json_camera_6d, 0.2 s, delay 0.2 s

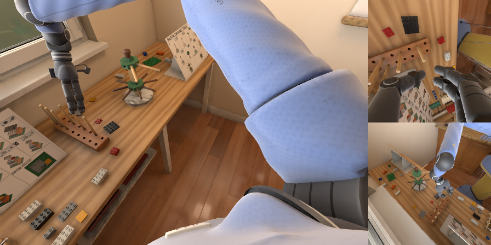R -445 -62 660, -1 93 38, 67 28 -69, 18, tips 0 -21 177, 15 20 178, -15 19 178. Base. Camera 688, 0 -65 -76
{"arm": {"position": [-0.445, -0.062, 0.660], "rotation": [0.744, -0.248, 0.620, 0.668, 0.283, -0.688], "gripper": 0.018, "thumb": [0.000, -0.021, 0.177], "index": [0.015, 0.020, 0.178], "middle": [-0.015, 0.019, 0.178]}, "base": [0.000, 0.000, 0.000]}

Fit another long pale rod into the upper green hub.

{"arm": {"position": [-0.445, -0.051, 0.673], "rotation": [0.745, -0.243, 0.621, 0.667, 0.282, -0.690], "gripper": 0.018, "thumb": [0.000, -0.021, 0.177], "index": [0.015, 0.020, 0.178], "middle": [-0.015, 0.019, 0.178]}, "base": [0.000, 0.000, 0.001]}
